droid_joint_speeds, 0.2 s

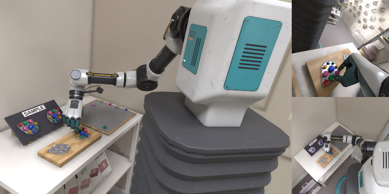R joints 4 39 83 76 -87 -89, 353 -380 48, 0 0 -100, 13 99 0, 4, tips 15 32 124, 16 58 126, 6 45 63, -10 43 56, -22 42 51. Torso joints 454. Base. Camera 316 467 591, -27 -88 -38, -96 23 15

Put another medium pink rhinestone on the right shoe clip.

[0.00, 0.00, -0.02, 0.00, 0.00, -0.02, 1.00, 0.000, 0.000, 0.000, 0.000, 0.000, 0.000, 0.000, 0.000, 0.000, 0.000, 0.000, 0.000, 0.000, 0.000, 0.000, 0.000, 0.000, 0.000, 0.00]
